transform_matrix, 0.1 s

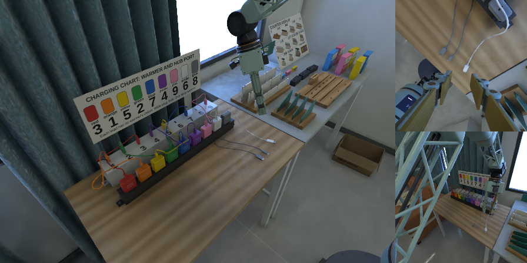R 756 -13 182, -39 -3 -92, 57 -79 -21, 46. Camera 370 715 744, 55 -51 -66, -69 -72 -2
matrix: 0.720 0.574 -0.389 0.756 0.612 -0.790 -0.033 -0.013 -0.327 -0.215 -0.921 0.182; gripper: 0.046

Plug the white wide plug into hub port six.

matrix: 0.725 0.488 -0.485 0.736 0.499 -0.859 -0.117 -0.020 -0.474 -0.157 -0.866 0.167
